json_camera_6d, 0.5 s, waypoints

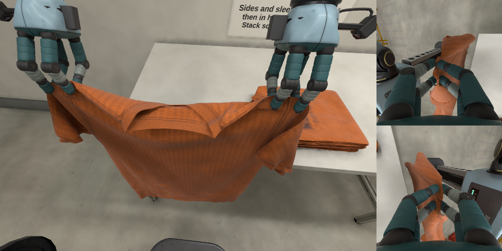R 167 -41 292, -5 92 40, -9 39 -92, 0, tips 19 -7 130, 19 7 133, -19 3 131, -19 -12 131. L -230 -75 317, -6 91 40, 9 -39 91, 0, tips 17 2 129, 19 -12 132, -19 -9 131, -19 6 129. Base. Head 6 52. Camera 1335, 0 -62 -78
{"right": {"position": [0.167, -0.041, 0.292], "rotation": [0.995, 0.077, -0.061, -0.086, 0.393, -0.915], "gripper": 0.000, "thumb": [0.019, -0.007, 0.130], "index": [0.019, 0.007, 0.133], "middle": [-0.019, 0.003, 0.131], "ring": [-0.019, -0.012, 0.131]}, "left": {"position": [-0.230, -0.075, 0.317], "rotation": [-0.994, -0.090, 0.063, 0.094, -0.394, 0.914], "gripper": 0.000, "thumb": [0.017, 0.002, 0.129], "index": [0.019, -0.012, 0.132], "middle": [-0.019, -0.009, 0.131], "ring": [-0.019, 0.006, 0.129]}, "base": [0.000, 0.000, 0.000], "head": [0.100, 0.899]}

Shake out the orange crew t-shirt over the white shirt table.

{"right": {"position": [0.167, -0.040, 0.292], "rotation": [0.995, 0.076, -0.061, -0.087, 0.394, -0.915], "gripper": 0.000, "thumb": [0.018, 0.023, 0.110], "index": [0.019, -0.039, 0.091], "middle": [-0.019, -0.038, 0.093], "ring": [-0.019, 0.030, 0.098]}, "left": {"position": [-0.230, -0.074, 0.317], "rotation": [-0.994, -0.091, 0.062, 0.093, -0.393, 0.915], "gripper": 0.000, "thumb": [0.018, -0.024, 0.110], "index": [0.019, 0.032, 0.095], "middle": [-0.019, 0.033, 0.096], "ring": [-0.019, -0.033, 0.096]}, "base": [0.000, 0.000, 0.000], "head": [0.099, 0.895]}
